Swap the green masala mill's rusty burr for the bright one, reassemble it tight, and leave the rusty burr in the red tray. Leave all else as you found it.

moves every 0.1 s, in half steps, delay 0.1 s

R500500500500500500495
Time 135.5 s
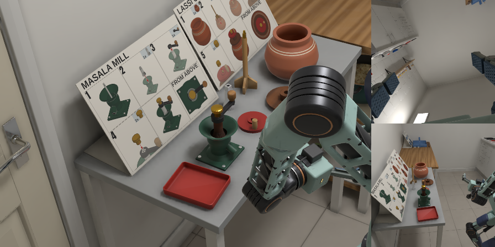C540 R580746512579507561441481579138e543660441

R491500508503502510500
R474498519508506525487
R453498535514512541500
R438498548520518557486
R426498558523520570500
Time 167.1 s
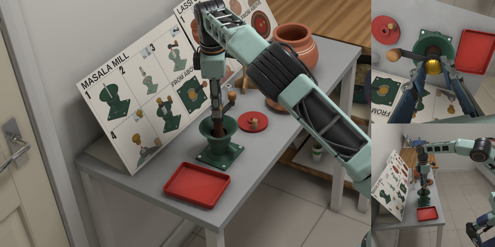C540 R502762572500600500492500400031e533679489

hold
hold
R500498497500472500500
R500498497500426500500e510492505
R500498497500398500500
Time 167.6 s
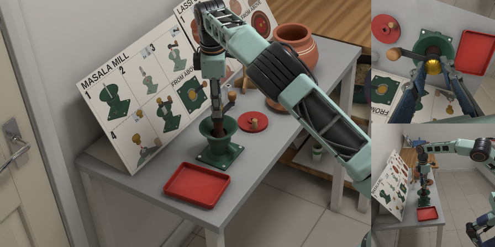C540 R502762572500600501500501400030e534678490

R500498497500390500500
R500498497500388500500
R500498497500386500500
R500496497500386500500
R500496497500388500500
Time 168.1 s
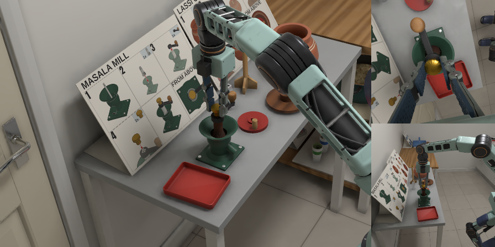C540 R503762571500600500584501446030e539675492

R500496497500388500500e516492510
R500496497499386498500
R500496497499386498500
R500496497500388500500
R500494497500388500500
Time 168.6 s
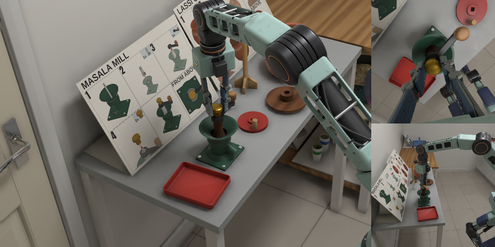C540 R503762571500600500589500545030e544673495

R500494497502386499500
R500494497502386499500
R500494497502388499500
R500494497502386499500
R500494497502386499500e514496507
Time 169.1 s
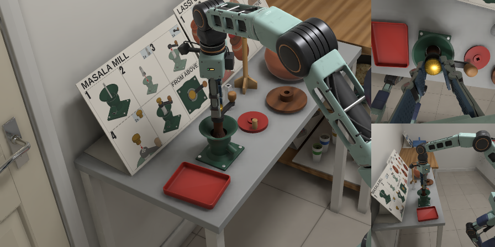C540 R503762571500600500507500600030e550672499

R500494497502386499500
R500494497500388500500
R500492497500386500500
R500492497500388500500
R500492497500416500500
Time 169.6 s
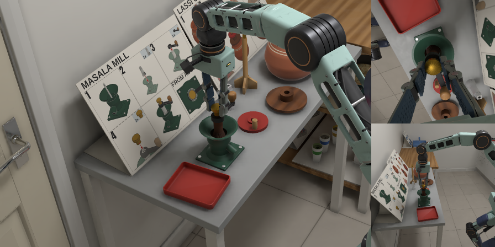C540 R503762571500600500417500556030e554671502

R500492497500460500500
hold
hold
R502498499500500500500
hold
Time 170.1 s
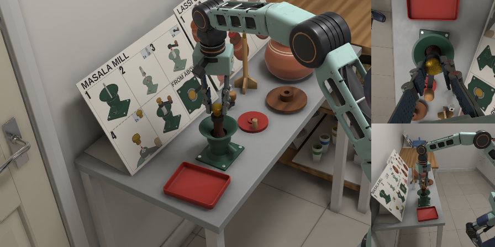C540 R503762571500600500402500522030e556671503

hold
hold
R500500500
hold
hold
hold
R500500500500500500511
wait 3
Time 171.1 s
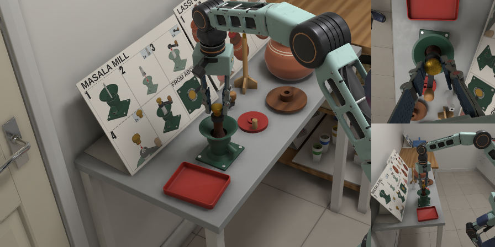C540 R503762571500600500402500522038e556671503

R500500500500502500500
R502496499500532500500
R500494497500576500500
R499494498500602500500
R499498498500608500500
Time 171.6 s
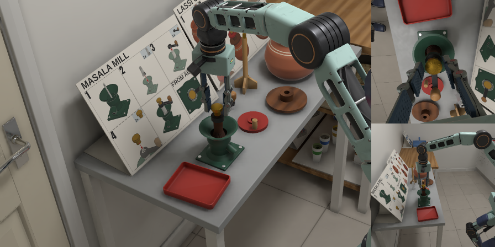C540 R503762571500600500408500539041e555671502

R500500500500612500500
R500500500500612500500
R500500500501612502500
R500502500501610502500
R500500500498612501500
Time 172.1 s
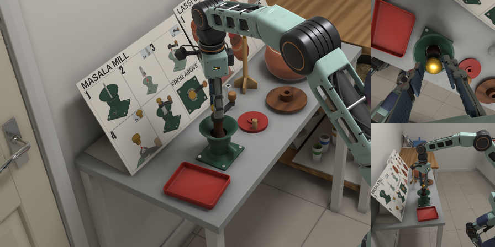C540 R503761571500600500485500599041e550671499

R500500500498612501500e476508487
R500502500500612500500
R499500498500610500500
R500500500500610500500
R500500500500608500500
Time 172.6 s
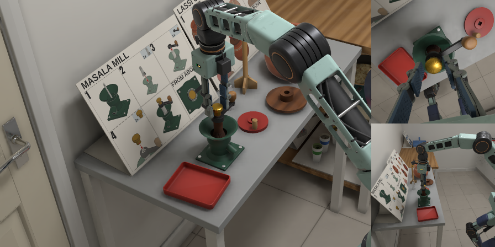C540 R503761571500600500584500554041e545673495

R500502500500612500500
R500502500500610500500
R501500502500612500500
R500500500500612500500
R500500500500610500500e476512487
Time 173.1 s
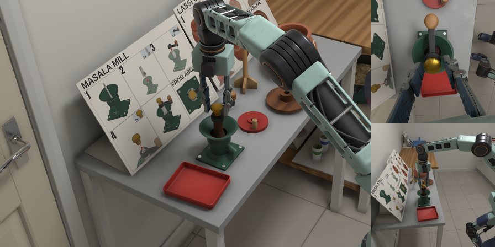C540 R503761571500600500589500455041e540675493

R500500500500608500500
R499500498500610500500
R500502500500610500500
R500502500500578500500
R500500500500534500500
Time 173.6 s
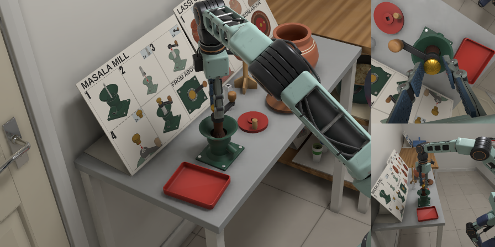C540 R502761571500600500507500400041e534678490

hold
R500500500500500500480
hold
hold
hold
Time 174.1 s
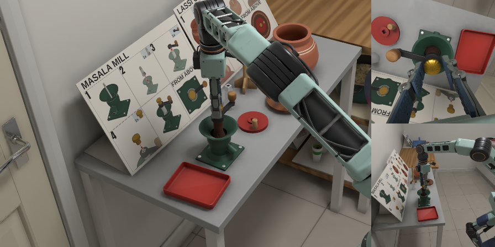C540 R502761571500600500492500400038e533679490

R500500497
hold
R500500497500498500500
R500500497500466500500
R500500497500422500500
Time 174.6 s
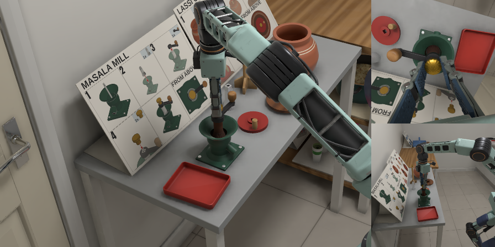C540 R502761572500600500492500400030e533679490

R500500497500396500500
R500498497500388500500e516490507
R500498497500386500500
R500498497500388500500
R500498497500386500500
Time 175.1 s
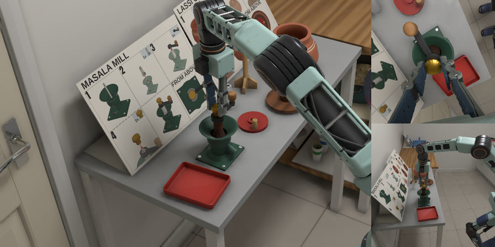C540 R503761572500600500572500431030e538676492

R500498497500386500500
R500498497500386500500
R500496497500386500500
R500496497500388500500
R500496497500388500500
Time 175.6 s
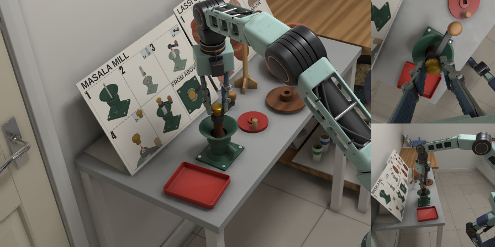C540 R503761571500600500596500528030e544673495

R500496497499388498500
R500496497499386498500e515496508
R500496497500386500500
R500496497502386499500
R500494497502386499500
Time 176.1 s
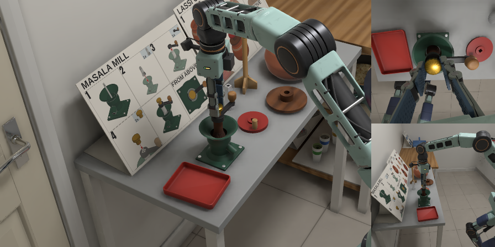C540 R503761571500600500525500597030e549672498

R500494497500386500500
R500494497500388500500
R500494497502386499500
R500494497502388499500
R502498499500388500500
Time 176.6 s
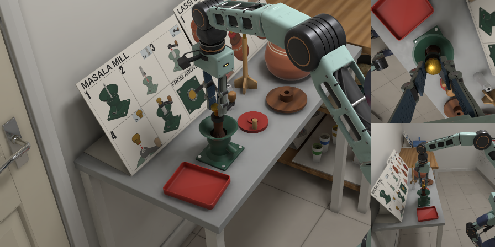C540 R503761571500600500429500570030e554671501

R500498500497422500500
R500498500500466500500
R500500500500492500500
hold
hold
